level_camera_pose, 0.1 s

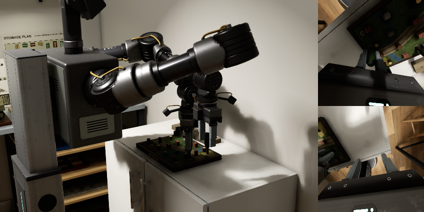R 149 511 1344, 0 100 -1, 39 -1 -92, 60. L 100 600 1526, 0 100 0, 25 0 97, 22. Base. Camera 1481, -1 28 96, 100 3 0
R537628586500600499539499408060 L525650632500600500525500597022 B500500500

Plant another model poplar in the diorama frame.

L525651632500600500525500597000
